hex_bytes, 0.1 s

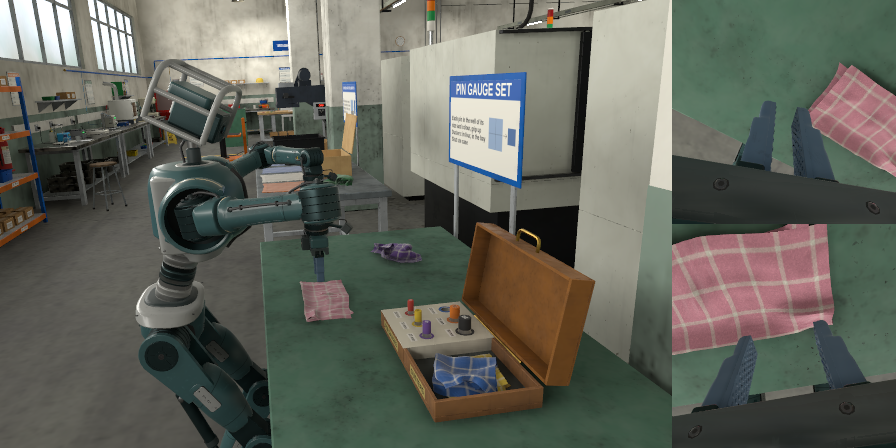R -71 516 1397, -1 100 2, 15 2 -99, 50. L -87 437 1706, 1 100 1, 48 0 -88, 16. Base. Camera 634, -1 26 97, 100 5 0

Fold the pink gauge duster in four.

84E88E8DD80F8118028BB800800800800800800DB4800800800
